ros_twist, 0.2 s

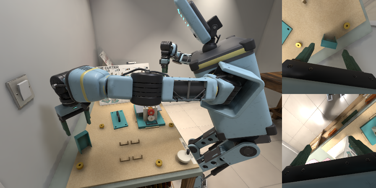R 383 -202 1041, 0 0 -100, 0 100 0, 110. L 616 491 988, -1 -1 -100, 32 95 -1, 82. Base. Camera 188 816 1359, 33 -84 -43, -93 -36 -3

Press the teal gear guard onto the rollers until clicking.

right_twist: {linear: {x: 0.000, y: 0.000, z: 0.000}, angular: {x: 0.00, y: 0.00, z: 0.00}}
right_gripper: {position: 0.110}
left_twist: {linear: {x: 0.002, y: 0.003, z: 0.001}, angular: {x: 0.00, y: 0.00, z: 0.00}}
left_gripper: {position: 0.082}
cmd_vel: {linear: {x: 0.000, y: 0.000}, angular: {z: 0.00}}
